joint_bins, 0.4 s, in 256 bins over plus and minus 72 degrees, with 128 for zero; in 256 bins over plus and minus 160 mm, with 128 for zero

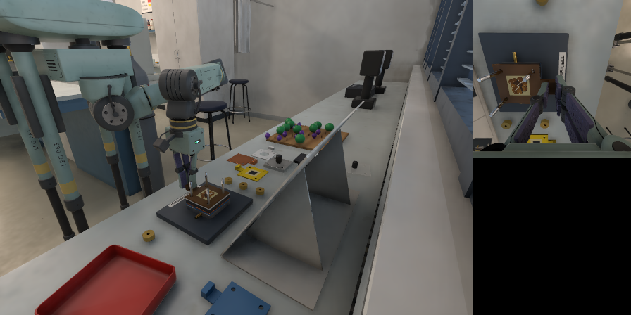R joints -70 103 77 136 71 90 23, 544 -2 72, 0 0 -100, -100 1 0, 11. Torso joints 562. Base. Camera 953 -372 386, -52 75 -42, 82 57 -1

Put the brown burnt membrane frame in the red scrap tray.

128 129 126 127 126 129 128 0 128 128 128 128
